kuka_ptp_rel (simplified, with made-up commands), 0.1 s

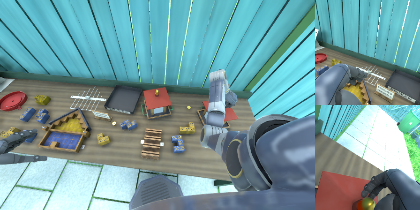R joints 33 35 -1 64 -36 -97 86, 412 -554 1019, 0 0 -100, -54 -84 0, 25, tips 14 26 125, 24 66 126, 6 65 126, -10 43 56, -22 42 51. L joints 83 11 -20 121 64 -100 2, 368 343 1207, 35 -59 -73, -92 -37 -14, 96, tips 15 12 123, 21 -106 124, 4 -106 125, -13 -107 122, -28 -104 102. Torso joints 801. Base. Head -18 54. Camera 103 -23 1652, 55 -18 -81, -30 -95 0

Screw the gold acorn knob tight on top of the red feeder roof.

R: PTP_REL {A1 2.12, A2 -3.45, A3 -0.89, A4 4.98, A5 2.97, A6 5.32, A7 -10.91}
R: GRIP(34.0)
R: SET_ring({ring_x 0.0, ring_y -1.0, ring_z 1.2})
R: SET_little({little_x -1.1, little_y 1.0, little_z 0.1})
